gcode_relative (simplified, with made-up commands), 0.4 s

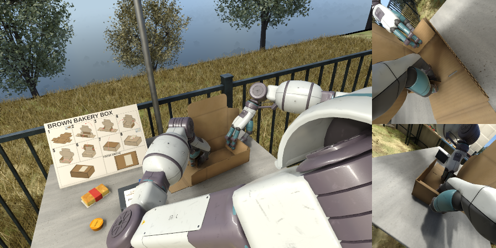R 746 -126 49, 0 1 -100, -7 100 1, 17, tips 33 80 134, 31 118 155, 6 117 154. L 750 131 20, 25 23 -94, -13 97 20, 9, tips 21 -49 153, 31 -65 146, 8 -91 150. Base. Camera -52 454 722, 82 -30 -49, -40 -91 -10

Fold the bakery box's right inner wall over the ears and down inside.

T1 G91 G1 X0.4 Y-9.6 Z-3.4 A3.9 B-0.2 C-0.3 S0.0
T2 G91 G1 X0.0 Y0.0 Z0.0 A0.0 B0.0 C0.0 S0.0
M100 (base) 0.0 0.1 0.0
